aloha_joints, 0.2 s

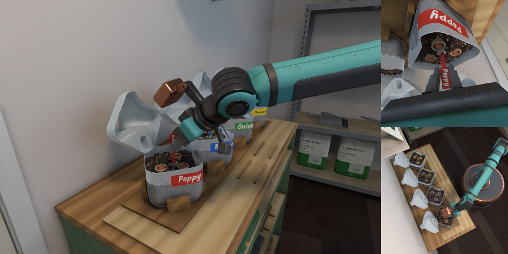R joints -49 -3 105 -32 42 47, 582 471 170, 67 22 -71, -32 95 0, 22. Camera 124 787 436, 73 -59 -36, -64 -77 -2
[-0.848, -0.053, 1.825, -0.555, 0.740, 0.817, 0.20]

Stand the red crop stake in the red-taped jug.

[-0.848, -0.049, 1.862, -0.579, 0.705, 0.849, 0.18]
